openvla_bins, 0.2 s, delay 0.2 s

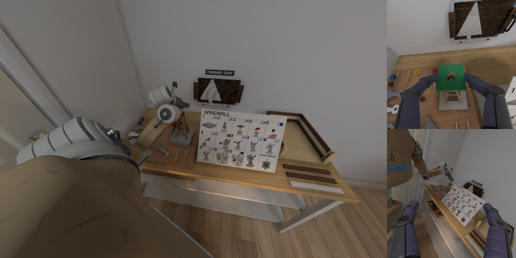R 444 223 149, -63 -45 63, 73 -63 27, 126, tips 0 -74 146, 0 74 147. L -74 -130 704, 19 -4 98, 97 16 -18, 47, tips 0 31 145, 0 -33 146. Base. Head 48 41. Camera 634, 0 -75 -66

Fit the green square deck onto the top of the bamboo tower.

128 128 128 128 128 128 255 128 128 128 128 128 128 129 132 135 128 128 128 67 128 128 128 128 128 128 128 128 128 128 128
